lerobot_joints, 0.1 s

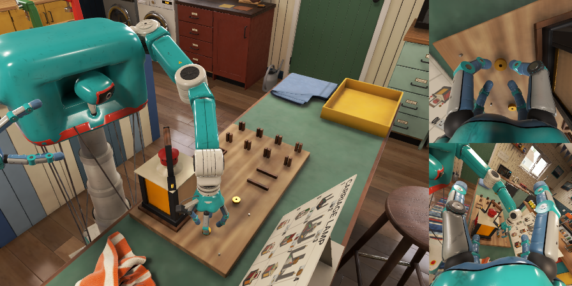R joints 35 44 5 103 128 -80 62, 416 -215 1273, -4 100 -7, 97 2 -26, 126, tips 0 -73 123, 72 0 123, 0 72 123, -72 0 123. L joints 83 10 -89 32 -81 71 -102, 594 73 924, 4 -4 -100, -75 -66 -1, 44, tips 0 28 123, 29 0 124, 0 -29 124, -29 0 123. Torso joints 531. Camera 1014 -299 1628, -59 54 -60, 67 74 2
{"right_j1.pos": 35.0, "right_j2.pos": 44.5, "right_j3.pos": 5.0, "right_j4.pos": 103.3, "right_j5.pos": 128.2, "right_j6.pos": -79.9, "right_j7.pos": 62.3, "right_grip.pos": 100, "right_thumb_x.pos": 0.0, "right_thumb_y.pos": -72.6, "right_thumb_z.pos": 123.2, "right_index_x.pos": 72.4, "right_index_y.pos": 0.0, "right_index_z.pos": 123.3, "right_middle_x.pos": 0.0, "right_middle_y.pos": 72.4, "right_middle_z.pos": 123.3, "right_ring_x.pos": -72.4, "right_ring_y.pos": 0.0, "right_ring_z.pos": 123.3, "left_j1.pos": 83.1, "left_j2.pos": 10.4, "left_j3.pos": -89.2, "left_j4.pos": 32.5, "left_j5.pos": -81.3, "left_j6.pos": 71.1, "left_j7.pos": -102.1, "left_grip.pos": 35, "left_thumb_x.pos": 0.0, "left_thumb_y.pos": 28.4, "left_thumb_z.pos": 123.1, "left_index_x.pos": 29.2, "left_index_y.pos": 0.0, "left_index_z.pos": 123.6, "left_middle_x.pos": 0.0, "left_middle_y.pos": -29.1, "left_middle_z.pos": 123.5, "left_ring_x.pos": -28.5, "left_ring_y.pos": 0.0, "left_ring_z.pos": 123.4, "t1.pos": 531.2}

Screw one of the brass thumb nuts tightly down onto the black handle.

{"right_j1.pos": 34.9, "right_j2.pos": 44.5, "right_j3.pos": 5.0, "right_j4.pos": 103.2, "right_j5.pos": 128.2, "right_j6.pos": -80.0, "right_j7.pos": 62.2, "right_grip.pos": 100, "right_thumb_x.pos": 0.0, "right_thumb_y.pos": -72.5, "right_thumb_z.pos": 123.2, "right_index_x.pos": 72.3, "right_index_y.pos": 0.0, "right_index_z.pos": 123.3, "right_middle_x.pos": 0.0, "right_middle_y.pos": 72.3, "right_middle_z.pos": 123.3, "right_ring_x.pos": -72.3, "right_ring_y.pos": 0.0, "right_ring_z.pos": 123.3, "left_j1.pos": 82.6, "left_j2.pos": 8.3, "left_j3.pos": -89.1, "left_j4.pos": 29.0, "left_j5.pos": -81.3, "left_j6.pos": 70.9, "left_j7.pos": -103.6, "left_grip.pos": 35, "left_thumb_x.pos": 0.0, "left_thumb_y.pos": 28.3, "left_thumb_z.pos": 123.1, "left_index_x.pos": 29.1, "left_index_y.pos": 0.0, "left_index_z.pos": 123.7, "left_middle_x.pos": 0.0, "left_middle_y.pos": -29.0, "left_middle_z.pos": 123.6, "left_ring_x.pos": -28.4, "left_ring_y.pos": 0.0, "left_ring_z.pos": 123.5, "t1.pos": 531.2}
